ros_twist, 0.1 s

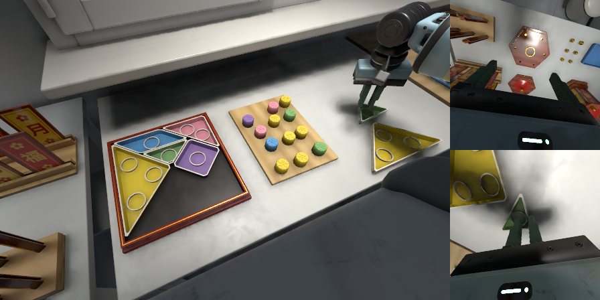R 471 -587 48, -12 -12 -99, 65 74 -17, 15. L 405 561 308, 0 0 -100, 0 100 0, 110. Base. Head -23 55. Camera 212 -28 455, 53 -22 -82, -39 -92 0

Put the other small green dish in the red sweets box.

right_twist: {linear: {x: 0.016, y: -0.013, z: -0.061}, angular: {x: 0.00, y: 0.00, z: 0.00}}
right_gripper: {position: 0.015}
left_twist: {linear: {x: 0.000, y: 0.000, z: 0.000}, angular: {x: 0.00, y: 0.00, z: 0.00}}
left_gripper: {position: 0.110}
cmd_vel: {linear: {x: 0.000, y: 0.000}, angular: {z: 0.00}}
head: {pan: 0.00, tilt: 0.00}
